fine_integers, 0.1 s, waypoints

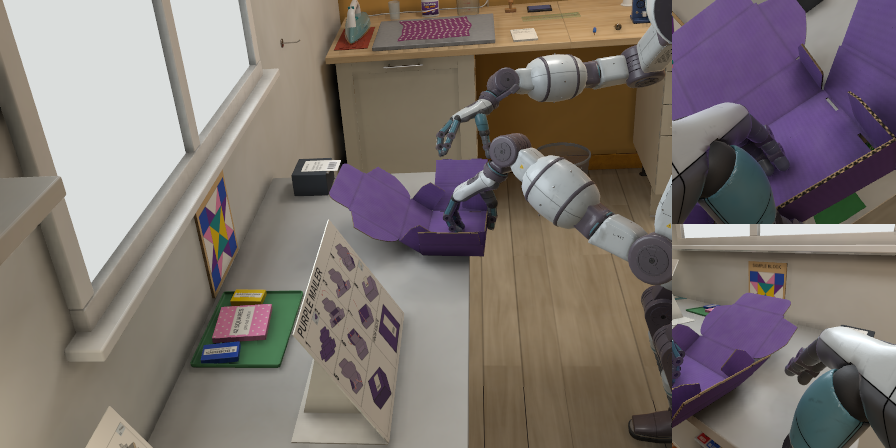R 599 -304 924, 7 54 -84, 94 25 25, 119, tips 21 -14 152, 30 130 154, 6 130 155. L 581 1 846, -8 0 -100, -99 9 8, 62, tips 21 -17 154, 30 -96 154, 6 -102 154. Base. Camera 580 1923 1941, 17 -86 -48, -98 -13 -11
59934,-30367,92392,-16109,-22627,-7341,11900,2149,-1376,15178,2997,12970,15356,575,12985,15473,58142,142,84586,20805,-22673,-837,6179,2141,-1700,15355,2952,-9626,15428,588,-10211,15379,0,0,0

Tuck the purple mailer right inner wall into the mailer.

63602,-29915,91875,-16836,-19681,-8182,11900,2144,-1378,15176,3034,13005,15337,570,13007,15471,57994,219,83528,20682,-22548,-1255,6208,2135,-1970,15338,2972,-9734,15495,580,-10510,15466,-9,53,-1
